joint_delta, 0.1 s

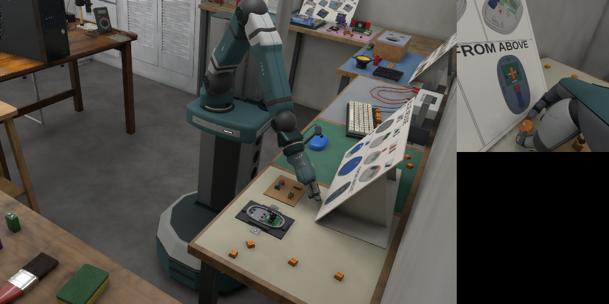R joints -57 25 118 -13 44, 349 514 21, -17 51 -84, 92 40 5, 15, tips 15 26 125, 15 68 125, 7 43 74. Torso joints 517. Base. Camera 1291 665 720, -76 -37 -54, -48 87 8

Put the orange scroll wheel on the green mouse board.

R500511498490493500t500500500i500500500m500500499 B500500500
